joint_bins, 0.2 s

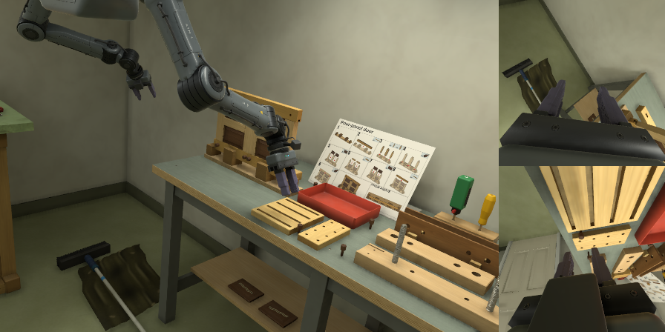R joints 3 33 -16 76 -13 -78 -63, 415 -506 931, 0 -52 -85, 100 0 -1, 35. L joints -12 48 -18 109 -9 -56 -79, 454 394 1038, 57 23 -79, 68 -67 30, 58. Torso joints 775. Base. Camera -600 -1251 1452, 69 64 -34, 70 -70 12

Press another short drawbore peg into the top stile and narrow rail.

131 131 124 115 130 140 128 95 128 128 128 128 128 128 128 156 128 128 128 128
